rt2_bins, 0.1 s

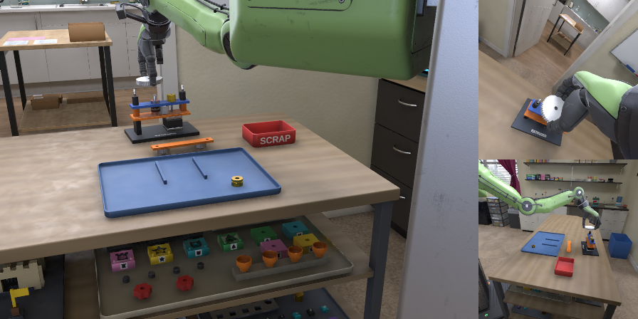R 683 -422 1012, 0 0 -100, 78 -62 1, 55, tips 15 9 124, 24 80 125, 6 79 125, -10 41 58. Base. Camera -135 445 1245, 51 -78 -36, -84 -54 -1

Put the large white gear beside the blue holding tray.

0 125 144 124 128 129 136 147 128 128 128 128 128 128 128 128 128 128 128 128 128 128 128
